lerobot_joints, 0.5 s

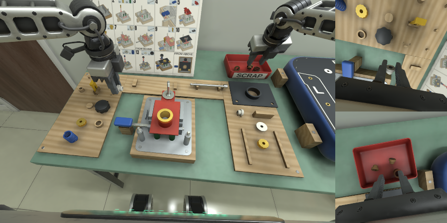R joints 91 41 -105 65 -97 64 27, 620 -334 65, 31 -11 -94, 0 -99 12, 36. L joints 96 42 -104 100 -88 79 -37, 452 182 79, 0 0 -100, 100 -7 0, 22. Torso joints 377. Base. Head 2 55. Camera 112 2 431, 57 2 -82, 3 -100 0
{"right_j1.pos": 91.1, "right_j2.pos": 40.9, "right_j3.pos": -105.0, "right_j4.pos": 64.6, "right_j5.pos": -97.5, "right_j6.pos": 63.5, "right_j7.pos": 26.7, "right_grip.pos": 32, "left_j1.pos": 95.9, "left_j2.pos": 42.5, "left_j3.pos": -104.3, "left_j4.pos": 100.4, "left_j5.pos": -87.6, "left_j6.pos": 79.0, "left_j7.pos": -36.9, "left_grip.pos": 20, "t1.pos": 377.3, "forward.pos": 0.0, "left.pos": 0.0, "turn_left.pos": 0.0, "pan.pos": 1.6, "tilt.pos": 55.0}

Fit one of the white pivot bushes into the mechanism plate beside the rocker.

{"right_j1.pos": 95.7, "right_j2.pos": 53.0, "right_j3.pos": -107.8, "right_j4.pos": 95.2, "right_j5.pos": -95.0, "right_j6.pos": 72.6, "right_j7.pos": -8.0, "right_grip.pos": 32, "left_j1.pos": 98.2, "left_j2.pos": 33.5, "left_j3.pos": -102.1, "left_j4.pos": 113.4, "left_j5.pos": -86.3, "left_j6.pos": 80.4, "left_j7.pos": -15.2, "left_grip.pos": 0, "t1.pos": 376.7, "forward.pos": 0.0, "left.pos": 0.1, "turn_left.pos": 0.0, "pan.pos": 1.7, "tilt.pos": 54.9}
